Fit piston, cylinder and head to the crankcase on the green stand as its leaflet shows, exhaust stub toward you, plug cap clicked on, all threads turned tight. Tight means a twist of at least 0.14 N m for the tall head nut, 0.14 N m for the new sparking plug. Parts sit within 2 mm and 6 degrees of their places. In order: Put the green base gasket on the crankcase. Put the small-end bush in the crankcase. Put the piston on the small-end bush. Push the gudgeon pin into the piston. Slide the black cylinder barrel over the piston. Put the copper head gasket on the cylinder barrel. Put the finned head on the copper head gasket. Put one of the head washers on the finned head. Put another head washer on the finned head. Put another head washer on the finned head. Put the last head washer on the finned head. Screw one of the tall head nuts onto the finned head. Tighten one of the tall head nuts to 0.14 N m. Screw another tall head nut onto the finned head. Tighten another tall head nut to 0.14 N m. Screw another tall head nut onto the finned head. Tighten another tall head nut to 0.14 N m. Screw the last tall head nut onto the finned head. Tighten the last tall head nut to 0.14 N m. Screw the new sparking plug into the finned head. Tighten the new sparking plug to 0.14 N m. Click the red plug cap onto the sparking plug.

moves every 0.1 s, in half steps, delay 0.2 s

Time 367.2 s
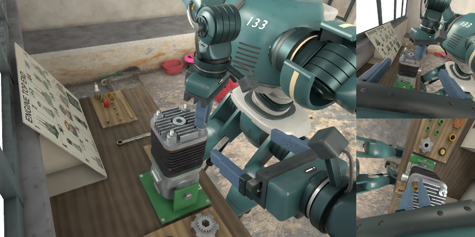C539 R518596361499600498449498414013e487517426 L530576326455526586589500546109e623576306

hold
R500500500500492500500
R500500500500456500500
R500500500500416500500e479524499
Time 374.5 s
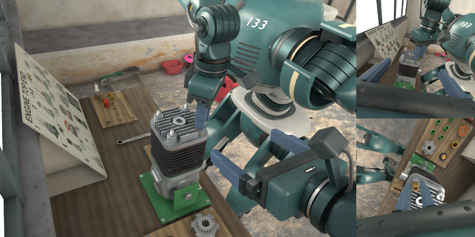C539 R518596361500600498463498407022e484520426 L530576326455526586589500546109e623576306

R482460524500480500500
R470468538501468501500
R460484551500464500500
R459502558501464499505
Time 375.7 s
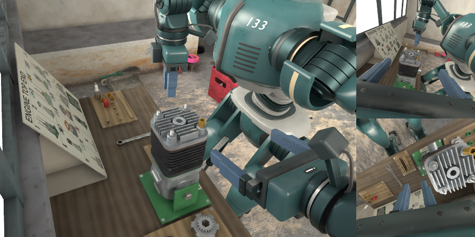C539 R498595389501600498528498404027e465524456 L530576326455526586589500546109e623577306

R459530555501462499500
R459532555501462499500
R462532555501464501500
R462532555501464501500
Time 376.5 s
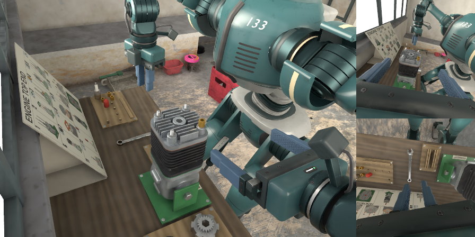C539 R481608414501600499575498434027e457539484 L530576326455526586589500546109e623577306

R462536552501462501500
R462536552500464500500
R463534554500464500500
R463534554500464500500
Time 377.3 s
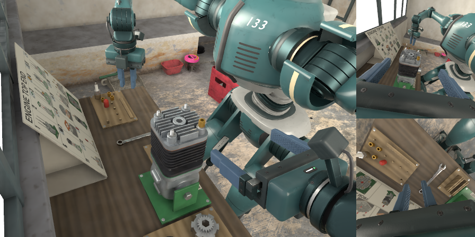C539 R463624438501600499599499485027e463553512 L530576326455526586589500546109e623577306

R463540551500464500500
R463538551500464500500
R463538551500462500500
R463540551500462500500
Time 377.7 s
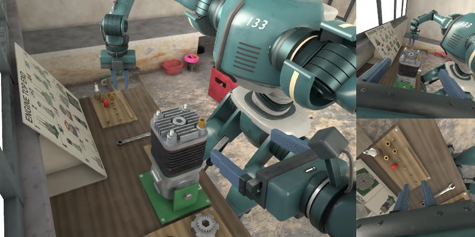C539 R455633449500600500599500514027e469558521 L530576326455526586589500546109e623576306

R465542549500464500500
R466542548500464500500
R473540541500468500500
R479532530500474500500
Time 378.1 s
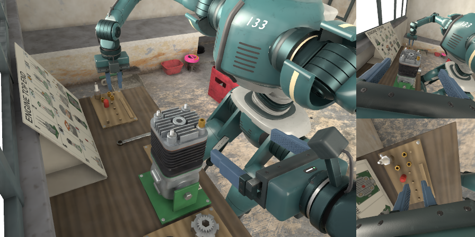C539 R447642461500600500591500541027e474562527 L530576326455526586589500546109e623576306

R487518516500486500500
R496506504
hold
hold
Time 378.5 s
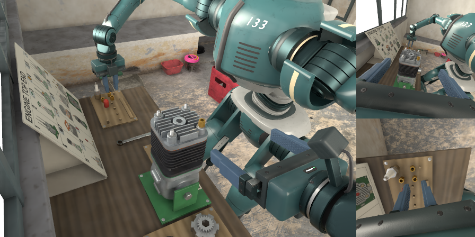C539 R442649468500600500582500558027e475564528 L530576326455526586589500546109e623576306

R499518501500500500497
R499536501
R499540501
R499534499e493512490
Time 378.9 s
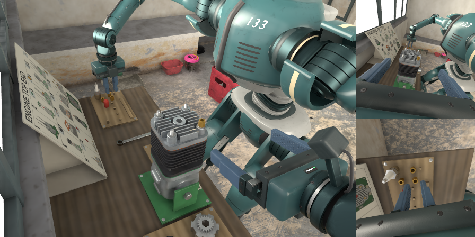C539 R442652468500600500582500558024e475564528 L530576326455526586589500546109e623576306

R499520499e497510497
Re500506500
hold
hold
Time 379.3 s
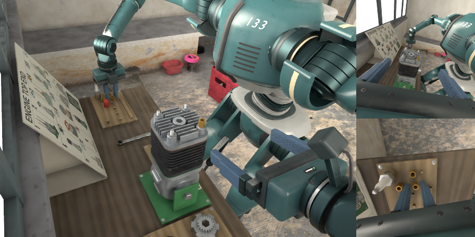C539 R441658468500600500582500558024e473566526 L530576326455526586589500546109e623577306

hold
R501500501500498500485
hold
R500500500
hold
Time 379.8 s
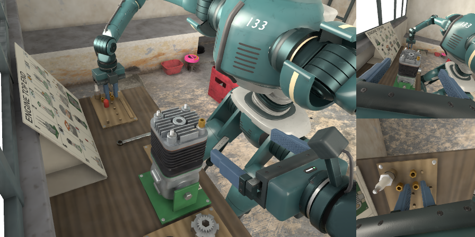C539 R441658468500600500581500558020e473567526 L530576326455526586589500546109e623577306

hold
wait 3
R501480499
R504458490500496500500
R516446470500482500500
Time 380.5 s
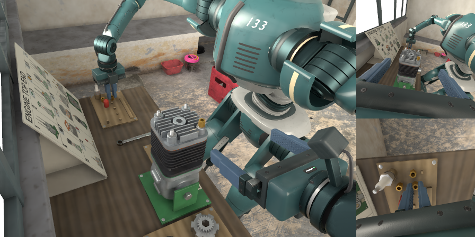C539 R441658468500600500581500558013e473567526 L530576326455526586589500546109e623577306

R526444449500470500500
R531442438500466500500
R534444435500464500500
R537448432501462499500
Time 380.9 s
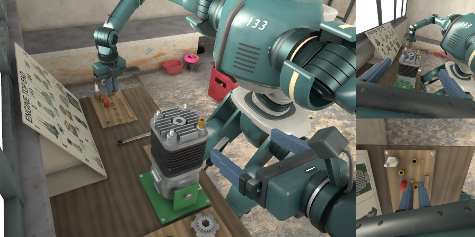C539 R445647462500600500573500568013e473565526 L530576326455526586589500546109e623577306

R537448432501464499500e465474450
R536448434500464500500e468470450
R537450432499464499500e469472446
R538452431499464499500
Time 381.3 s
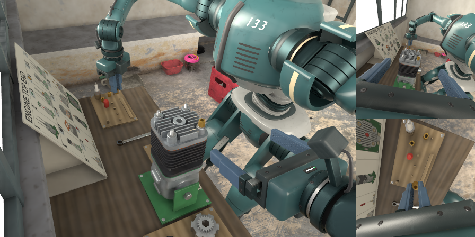C539 R453635447500600501551499586013e466560518 L530576326455526586589500546109e623577306

R537450429500464500500
R537450429500464500500
R536452431499464499500
R536452431500464500500
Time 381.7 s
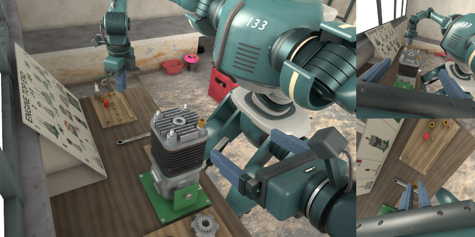C539 R461623431499600501525499597013e459554505 L530576326455526586589500546109e623577306

R537452429500464500500e487464422
R538452428500464500500e493462419
R537452429499466499500
R537454429499464499500
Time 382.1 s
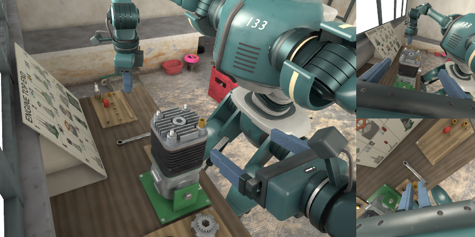C539 R469613416499600501497499600013e455547488 L530576326455526586589500546109e623577306

R537456429500464500500
R540456429500464500500
R540456429500464500500e516476422
R538458428500466500500e521476422
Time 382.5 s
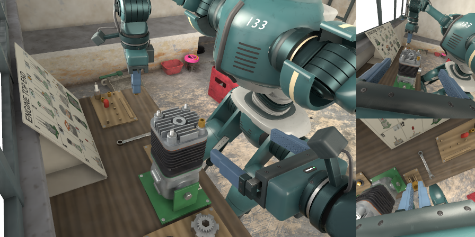C539 R478602400498600501470499595013e455542470 L530576326455526586589500546109e623577306

R538460425500466500500e526480424
R540464427499464499500
R538470428499466499500
R533486439500470500500
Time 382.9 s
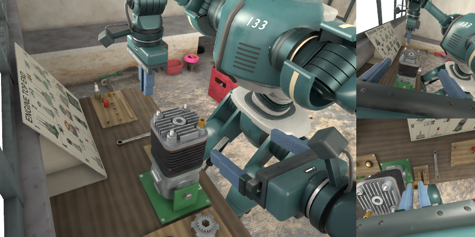C539 R487593384498600501445498584013e459537453 L530576326455526586589500546109e623577306

R526500455499478501500
R513504476499488501500
hold
hold
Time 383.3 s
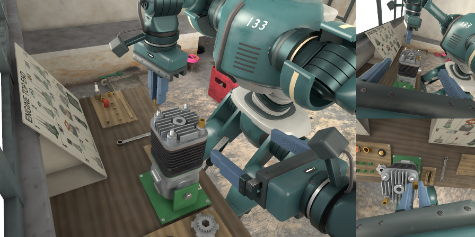C539 R494589370498600501428498569013e464537439 L530576326455526586589500546109e623577306

hold
R500510500
R499520499
R497524500e497506500
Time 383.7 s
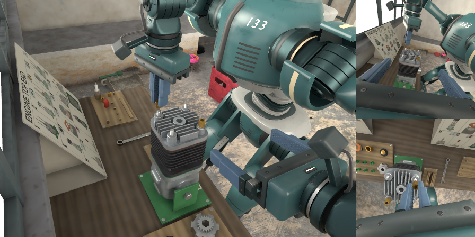C539 R494589369498600500427498568013e465537438 L530576326455526586589500546109e623577306

R499522501e499502501
hold
R500504500
hold
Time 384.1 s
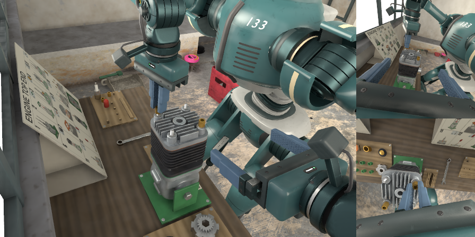C539 R494594369498600500427498568013e464538438 L530576326455526586589500546109e623577306

hold
R500504500499542501500
R500504500499586501500
R500504500497600500500e508478503
R500504500497602500500
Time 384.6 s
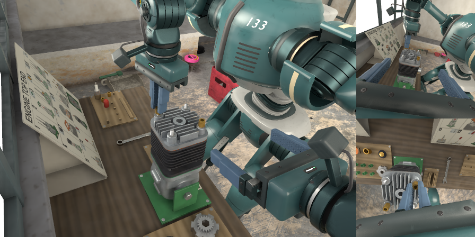C539 R494594369497600500436498577013e465538438 L530576326455526586589500546109e623577306

R500504500497602503500e510476501
R500504500499602501500
R500504500499602501500e513474501
R500504500499602501500
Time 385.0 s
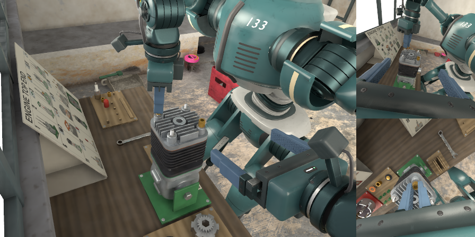C539 R494594369498600500507500600013e466533438 L530576326455526586589500546109e623577306

R500504500497602503500e516474501
R500504500497602503500
R500504500499602501500e520472500
R500504500497602500500
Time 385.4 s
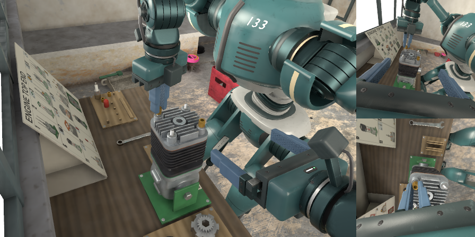C539 R494594369498600500575502566013e469527439 L530576326455526586589500546109e623576306

R500504500497602503500e523470500
R500504500497602503500
R500504500499600501500e527470499
R500504500499602501500
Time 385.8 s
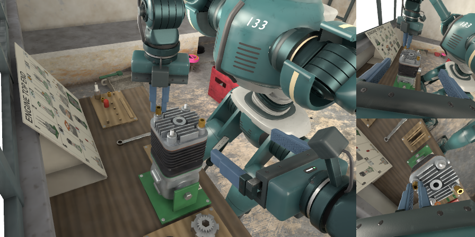C539 R494594369498600500600502494013e474521439 L530576326455526586589500546109e623577306

R500504500497604503500e533470496
R500504500497602503500
R500504500499602501500
R500504500499604501500e521484496
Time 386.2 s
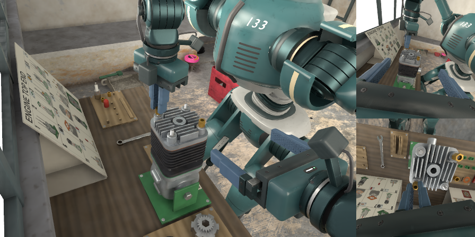C539 R494594369498600500568501426013e480515438 L530576326455526586589500546109e623577306

R500504500497604503500e508494497
R500504500497600503500e500500497
R500504500499602501500e506498497
R500504500499596501500e503500497
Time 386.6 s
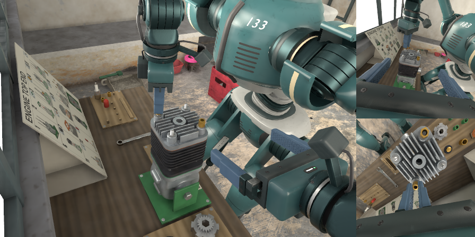C539 R494594369498600500497500400013e484512438 L530576326455526586589500546109e623577306

R499502499499560501500
R499502499499520501500
hold
hold
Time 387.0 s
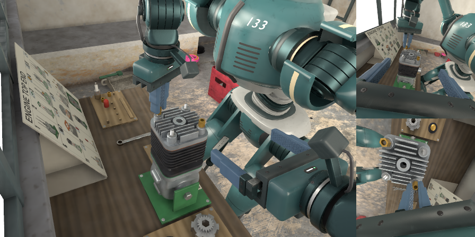C539 R494594369498600500438499421013e484511438 L530576326455526586589500546109e623577306

R499502499500500500510
R499502499500500500509
R500502500
hold
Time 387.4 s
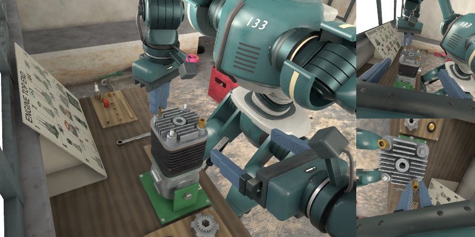C539 R494594369498600500437499422021e484511438 L530576326455526586589500546109e623577306

R500500500500476500500
R500500500501434499500
R500502500501404499500
R500502500501396499500
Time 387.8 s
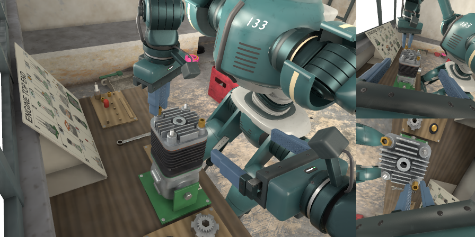C539 R494594369498600500449499414022e483512438 L530576326455526586589500546109e623577306

R500500500503396500500e473528501
R500500500503394500500
R500502500503396497500e477528500
R500502500503396497500
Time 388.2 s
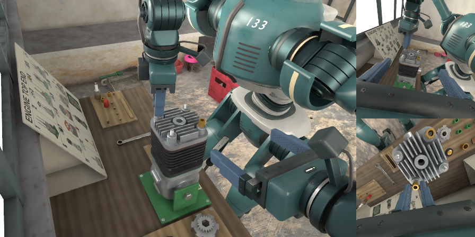C539 R494594369497600500526501403022e476519439 L530576326455526586589500546109e623577306

R500500500501396499500
R500500500501396499500e482528499
R500502500503394500500
R501502499503394500500e487526496
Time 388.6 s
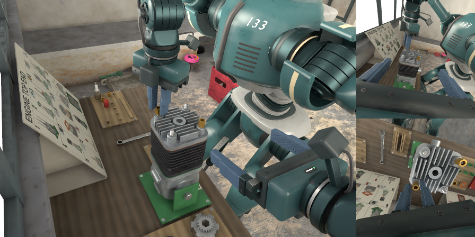C539 R494594369498600500587502451022e470526439 L530576326455526586589500546109e623577306

R500502500504396499500
R500500500504396499500e489524497
R500500500501396499500
R500500500501394499500
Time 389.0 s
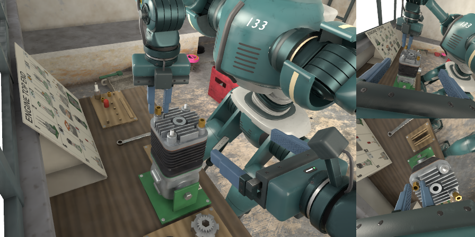C539 R494595369498600500596502529022e467532438 L530576326455526586589500546109e623577306

R500502500504396499500e492520497
R499502499504396499500
R500500500503394500500
R500500500501396499500e494518500
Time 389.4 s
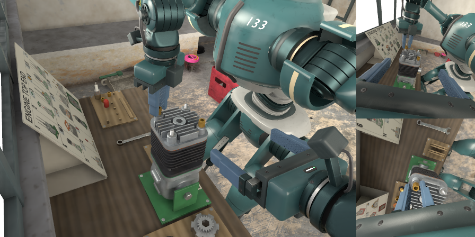C539 R494595369498600500545501589022e465537438 L530576326455526586589500546109e623576306

R500500500501396499500
R500502500501394499500
R501502501504396499500e496516496
R500500500503396500500
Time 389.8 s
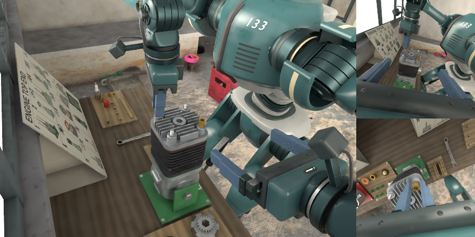C539 R494595369498600500467499594022e463542437 L530576326455526586589500546109e623577306

R501500499503394500500
R500502500504396499500e497516497
R500502500501420499500
R500500500500462500500
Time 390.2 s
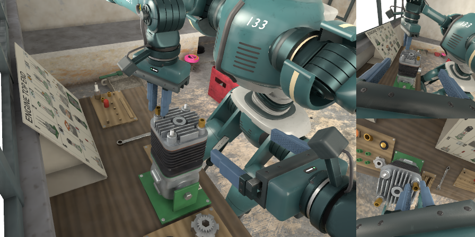C539 R494595369497600500409497541022e462546437 L530576326455526586589500546109e623576306

R500500500500490500500
hold
R500500500
R500500500500502500487
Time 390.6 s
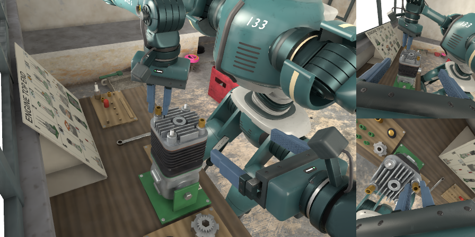C539 R494595369497600500401497515022e462548436 L530576326455526586589500546109e623576306

hold
hold
hold
R500500500500506500500
R500500500499546501500
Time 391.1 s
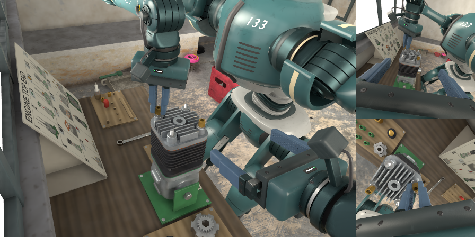C539 R494595369498600500401498516013e462548436 L530576326455526586589500546109e623576306

R500500500499588501500e503484503
R500500500497604503500
R500500500497606503500e506480503
R500500500497608503500
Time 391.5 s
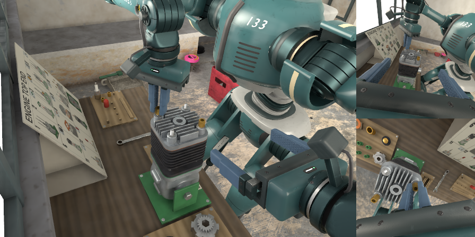C539 R494595369498600500413498549013e462546437 L530576326455526586589500546109e623576306

R500500500497608503500e507478501
R500500500497608503500
R500500500499608501500e507478501
R500500500499608501500
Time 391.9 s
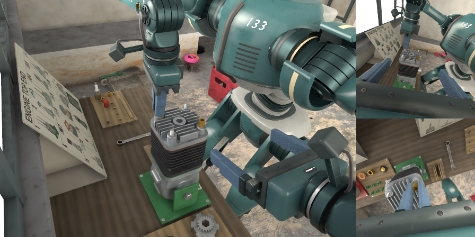C539 R494595369498600500477500597013e463542438 L530576326455526586589500546109e623577306

R499500499497608503500e508478500
R499500499497608503500
R499500499497608503500e511474503
R499500499496608501500
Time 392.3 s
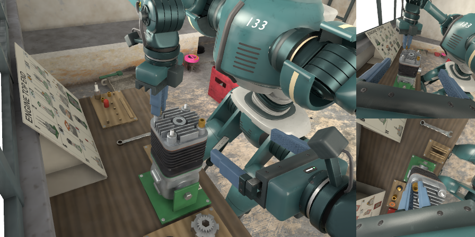C539 R494595369498600500556501583013e465538438 L530576326455526586589500546109e623577306

R499500499496608501500e511472503
R499500499497608503500
R499500499497608503500
R499500499496608504500e518468501
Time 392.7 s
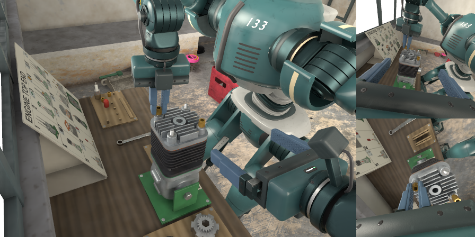C539 R494595369498600501599502515013e467532438 L530576326455526586589500546109e623577306

R499500499496606504500
R499500499497608503500e523468500
R499500499497610503500
R499500499499608504500
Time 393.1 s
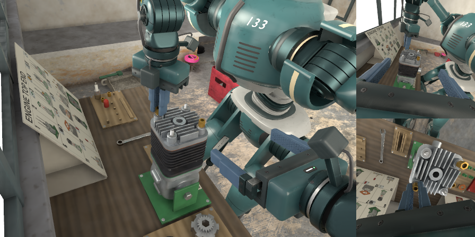C539 R494595369498600500578501438013e470526439 L530576326455526586589500546109e623576306

R499500499499608504500e530466496
R499500499499608504500
R499500499499606504500e534466497
R499500499497608503500
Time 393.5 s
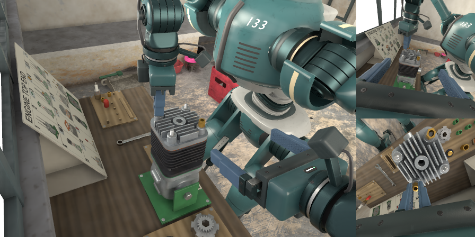C539 R494595369498600500505500400013e475520438 L530576326455526586589500546109e623577306

R499500499497600503500e537470497
R499500499499562501500
hold
R499498499499502501500
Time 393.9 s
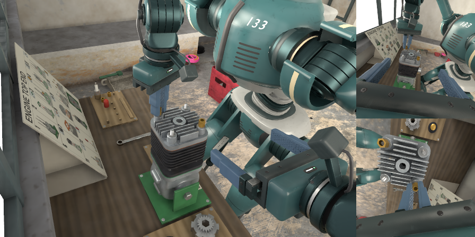C539 R494595369498600500432499427013e483513437 L530576326455526586589500546109e623577306

hold
R499498499500500503510
R499498499499498501509
hold
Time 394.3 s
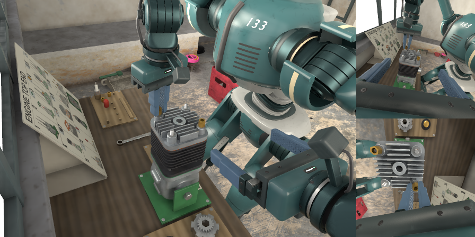C539 R494595369498600500425499433013e484512437 L530576326455526586589500546109e623577306

hold
R500502500501492501500
R500502500503456500500
R500500500501416499500e470522504
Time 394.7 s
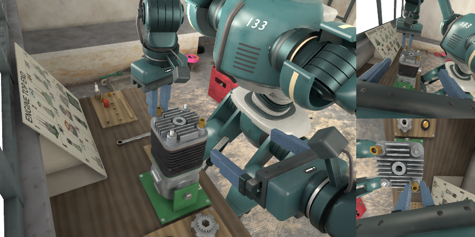C539 R494595369498600500426498432022e484512437 L530576326455526586589500546109e623577306

R499500501501398499500
R501500501501396499500
R501500499503396497500e473530501
R499500499504396499500
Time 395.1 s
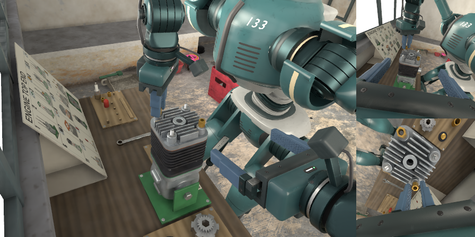C539 R494595369497600500480499402022e478516438 L530576326455526586589500546109e623576306

R500500500503396500500
R500500500501394499500e479526501
R499502501501394499500
R500502500501396499500
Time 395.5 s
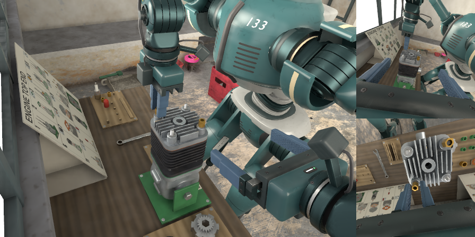C539 R494595369497600500557502418022e472523438 L530576326455526586589500546109e623577306

R500500500504396499500e486526497
R500500500504396499500
R500500500503396500500
R500500500501396499500e490522499
